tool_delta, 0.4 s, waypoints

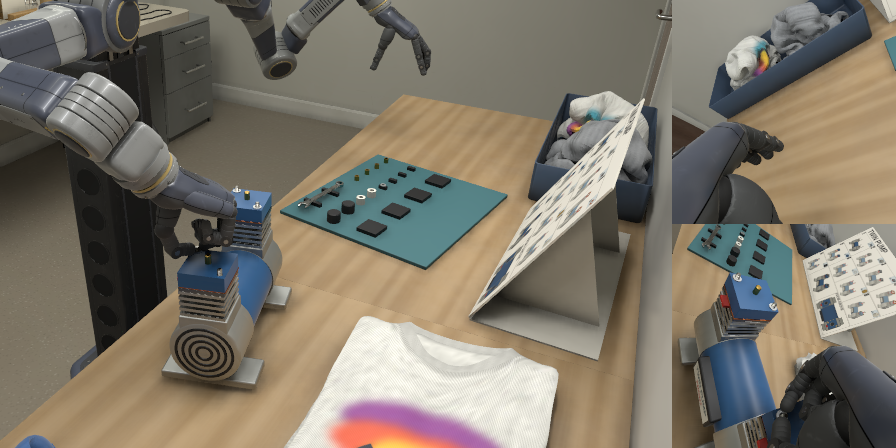R -148 455 723, 0 100 0, 81 0 59, 0, tips 18 35 106, 19 55 108, 7 43 69, -10 41 61, -21 40 55. L 170 451 1583, 0 100 0, -99 0 15, 96, tips 15 12 123, 21 -106 124, 4 -106 125, -13 -107 122, -28 -104 102. Base. Camera 1425, 2 49 87, 100 -5 0

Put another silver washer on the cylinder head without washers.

R500500500500500500503t500497500i500502500m500500500r500500501l500500501 L500500500 B500500500
